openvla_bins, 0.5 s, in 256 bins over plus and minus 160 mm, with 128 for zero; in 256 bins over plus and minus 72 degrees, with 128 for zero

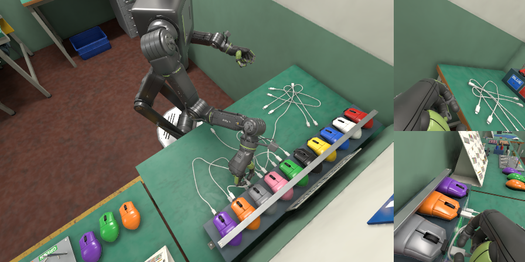R 192 199 739, 36 79 50, -82 52 -24, 2, tips 16 34 107, 19 57 108, 6 45 63, -10 43 56, -22 42 51. L 284 -356 1047, 40 92 1, -90 40 -17, 10, tips 17 -29 106, 17 -65 108, 6 -43 74, -10 -40 66, -21 -39 59. Base. Camera 855, -5 -48 -87

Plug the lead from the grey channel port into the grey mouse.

119 118 135 128 128 128 0 127 122 132 127 133 132 128 128 128 128 128 128 128 128 128 128 129 128 128 128 128 26 128 128 128 128 128 128 128 128 128 128 128 128 128 128 128 128 128 128
